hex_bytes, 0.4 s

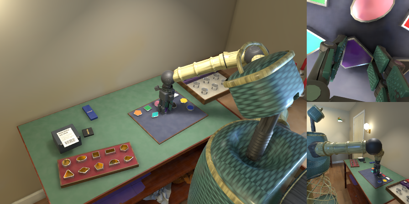R 125 1129 1280, 0 100 0, 77 1 64, 48. Camera 1156, 3 65 76, 100 -4 0

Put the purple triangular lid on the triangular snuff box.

7CB6575DD7EF7F775DA43
